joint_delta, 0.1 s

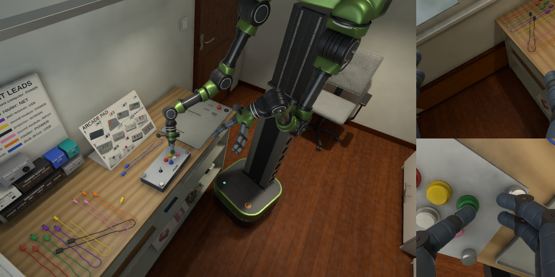R joints 11 16 58 33 -66 98, 555 -271 77, -7 -12 -99, -50 -85 14, 22, tips 0 -19 144, 12 20 147, -12 20 147. L joints 0 8 133 34 -98 69, 597 165 522, 85 5 -53, -16 -93 -34, 126, tips 0 75 145, 12 -75 147, -12 -74 146. Torso joints 825. Base. Camera 1092 573 1184, -49 -50 -72, -76 65 7

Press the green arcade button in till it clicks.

R500518440508534476502t500498501i500501500m500499500 L498502496498501500500t500499500i500500500m500500500
